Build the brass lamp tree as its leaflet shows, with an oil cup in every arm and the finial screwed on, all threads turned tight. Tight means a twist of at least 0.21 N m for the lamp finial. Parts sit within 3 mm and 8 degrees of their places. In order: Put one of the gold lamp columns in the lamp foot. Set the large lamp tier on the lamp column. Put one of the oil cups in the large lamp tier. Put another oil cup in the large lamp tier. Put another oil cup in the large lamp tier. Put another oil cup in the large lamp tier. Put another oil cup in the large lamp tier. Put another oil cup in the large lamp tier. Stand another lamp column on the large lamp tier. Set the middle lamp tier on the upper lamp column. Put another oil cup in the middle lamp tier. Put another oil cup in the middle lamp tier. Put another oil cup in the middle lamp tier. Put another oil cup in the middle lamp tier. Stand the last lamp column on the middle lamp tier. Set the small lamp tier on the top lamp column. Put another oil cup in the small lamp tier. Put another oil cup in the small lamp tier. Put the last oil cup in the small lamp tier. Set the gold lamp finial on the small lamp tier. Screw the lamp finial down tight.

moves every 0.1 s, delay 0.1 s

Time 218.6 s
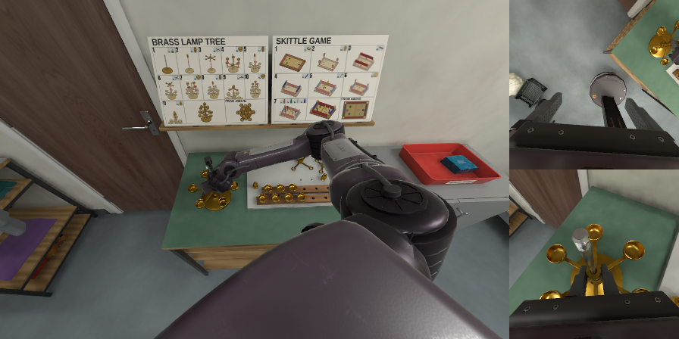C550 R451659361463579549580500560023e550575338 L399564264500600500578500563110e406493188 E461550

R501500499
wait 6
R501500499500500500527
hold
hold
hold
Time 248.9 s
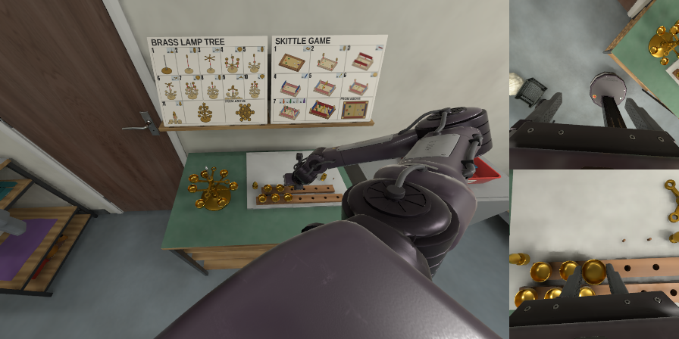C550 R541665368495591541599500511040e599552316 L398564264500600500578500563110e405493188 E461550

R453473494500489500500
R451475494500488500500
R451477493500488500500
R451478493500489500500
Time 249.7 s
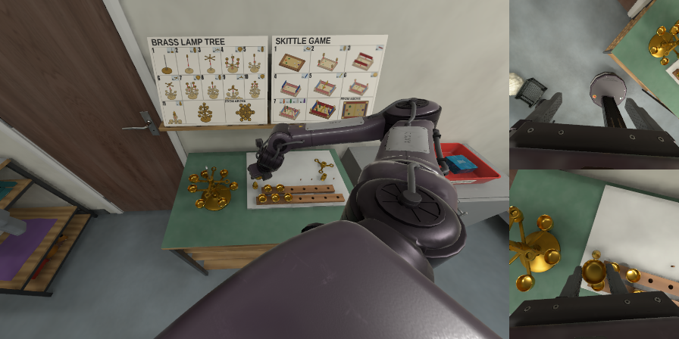C550 R501645364482591537590500543040e584555330 L398564264500600500578500563110e406493188 E461550

R449488493500490500500e460503520
R450493492500491500500
R458498494501492500500
R469504495500494501500
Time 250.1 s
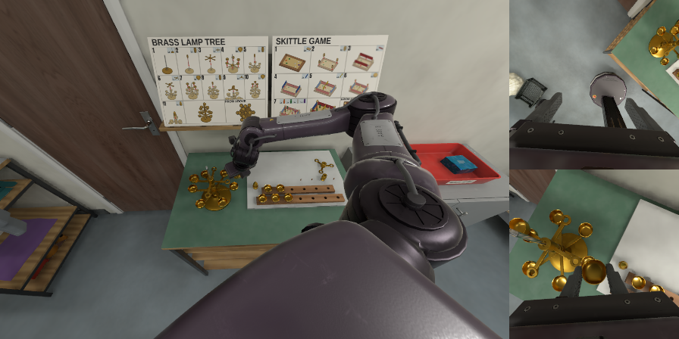C550 R476641361477591533581500558040e563557340 L399564264500600500578500563110e406493188 E461550

R483506496500497501500
R494503498
hold
hold
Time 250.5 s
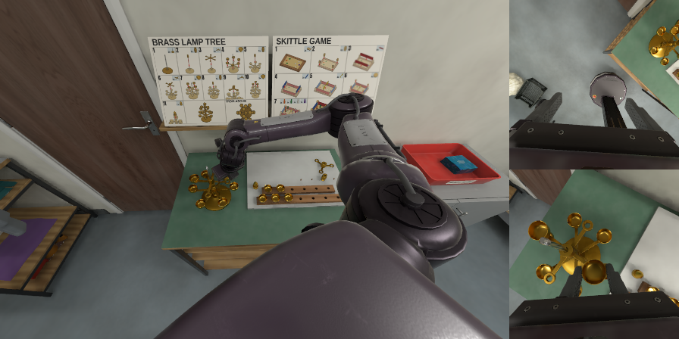C550 R469643360475591533579500561040e559558341 L399564264500600500578500563110e406493188 E461550

hold
hold
hold
R501499499
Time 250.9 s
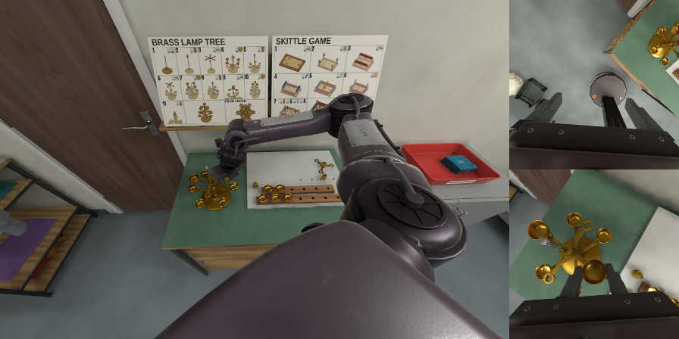C550 R469643360475591533579500561040e559558341 L399564264500600500578500563110e406493188 E461550

hold
hold
hold
R501505499
R501512499
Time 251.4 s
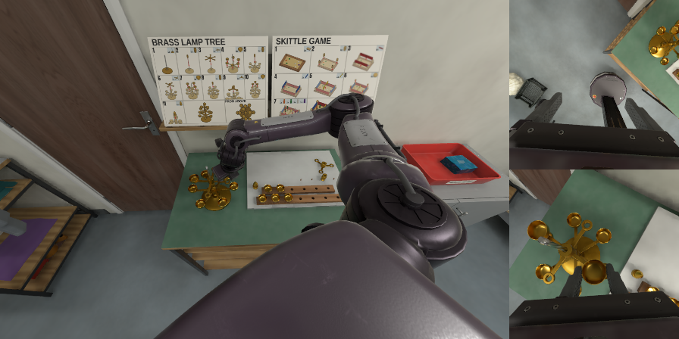C550 R470644360475591533579500561040e559558341 L399564264500600500578500563110e406493188 E461550

R501514499
R501511499
R501506499
hold
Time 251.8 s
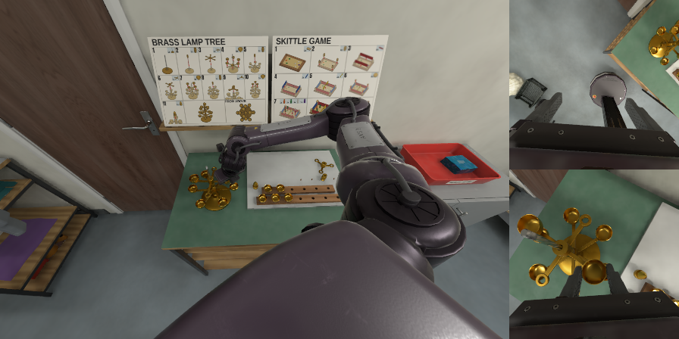C550 R470649360475591532579500561040e559560340 L399564264500600500578500563110e406493188 E461550

hold
R500499499500500500512
hold
hold
hold
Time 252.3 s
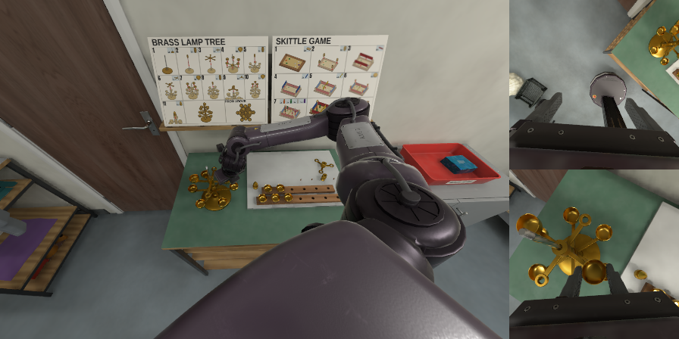C550 R470649360475591532579500561049e558560340 L399564264500600500578500563110e406493188 E461550

hold
hold
R501497499
R501486499
R504476498e502489500
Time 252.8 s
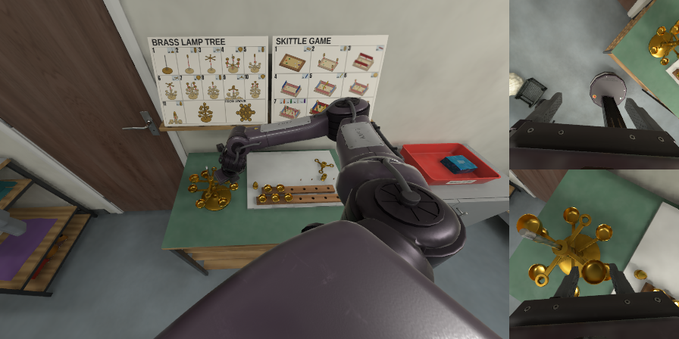C550 R470648360475591532579500561052e559560340 L399564264500600500578500563110e406493188 E461550

R521478497500504500500
R539488496500507500500
R549502496500509500500
R553514496500510500500
